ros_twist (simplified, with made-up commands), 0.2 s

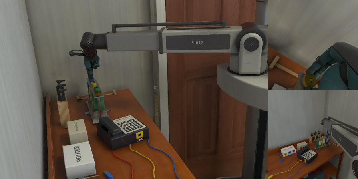R 626 -492 153, 0 -1 -100, -19 -98 1, 17, tips 9 28 121, 23 60 122, 6 61 123, -8 29 64, -17 31 57. Base. Camera 859 1041 666, -27 -89 -37, -95 31 -7

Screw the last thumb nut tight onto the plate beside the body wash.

twist: {linear: {x: 0.003, y: 0.005, z: 0.000}, angular: {x: 0.04, y: -0.01, z: 0.19}}
gripper: {position: 0.003}
thumb: {thumb_x: -0.059, thumb_y: -0.099, thumb_z: 0.045}
index: {index_x: 0.011, index_y: 0.065, index_z: 0.024}
middle: {middle_x: 0.003, middle_y: 0.060, middle_z: 0.027}
ring: {ring_x: 0.000, ring_y: 0.000, ring_z: 0.000}
little: {little_x: 0.000, little_y: 0.000, little_z: 0.000}
cmd_vel: {linear: {x: 0.000, y: 0.000}, angular: {z: 0.00}}
